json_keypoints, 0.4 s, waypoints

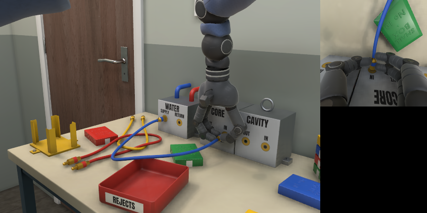R 765 -269 45, 12 -2 -99, 10 100 -1, 5, tips 0 -15 158, 15 11 161, -15 13 160. Camera -3 -586 362, 80 54 -26, 56 -83 0
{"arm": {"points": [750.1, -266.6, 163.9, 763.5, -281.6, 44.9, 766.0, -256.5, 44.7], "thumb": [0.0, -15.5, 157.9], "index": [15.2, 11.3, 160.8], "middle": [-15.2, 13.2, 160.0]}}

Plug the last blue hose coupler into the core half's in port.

{"arm": {"points": [764.8, -269.5, 166.1, 778.8, -281.9, 47.1, 780.8, -262.0, 47.0], "thumb": [0.0, 9.0, 141.5], "index": [15.2, -11.1, 146.3], "middle": [-15.2, -8.3, 147.5]}}
